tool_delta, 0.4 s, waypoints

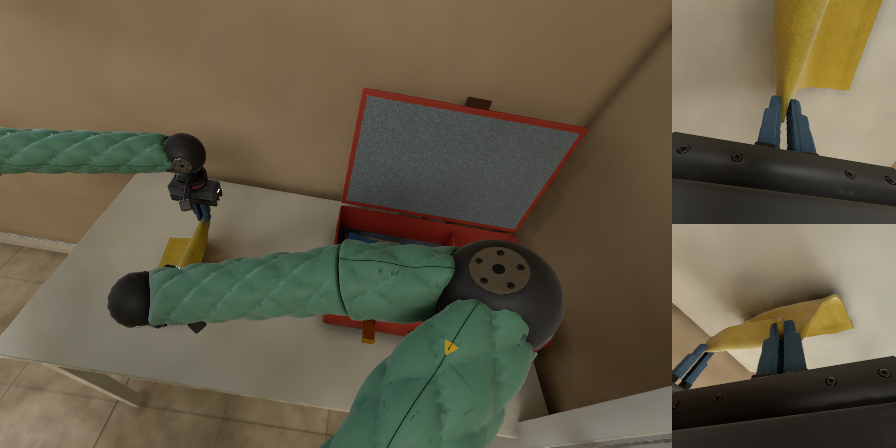R -268 660 317, -9 87 48, -33 43 -84, 3. L -280 660 546, 0 100 0, -100 0 9, 8. Base. Camera 799, 9 76 64, 99 -12 0

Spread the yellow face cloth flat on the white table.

R552499527500500500497 L495454536501500501497 B500500500
